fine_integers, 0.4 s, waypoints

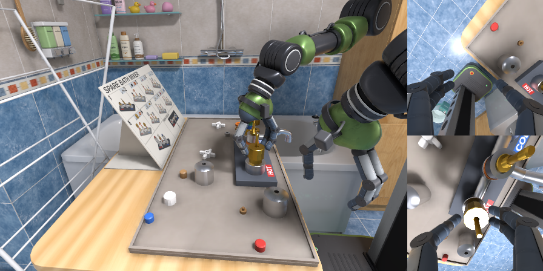R 492 87 106, -8 -4 -100, -87 -49 9, 49, tips 0 -34 145, 12 32 146, -12 32 146. L 380 294 143, 0 0 -100, 61 -79 0, 74, tips 0 46 145, 12 -45 146, -12 -45 147. Base. Camera 567 650 406, 11 -90 -43, -99 -11 -3
49165,8711,10622,26481,-15432,-752,4862,0,-3380,14541,1152,3179,14636,-1152,3205,14638,38025,29432,14304,29692,10160,-4,7371,0,4595,14529,1151,-4496,14616,-1152,-4475,14665,0,0,0

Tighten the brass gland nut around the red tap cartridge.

49152,8700,10623,26262,-15827,-758,4187,0,-2880,14541,1152,2679,14636,-1151,2705,14638,38013,29462,14300,29694,10161,-1,7378,0,4608,14481,1152,-4545,14608,-1151,-4551,14645,7,-17,-2
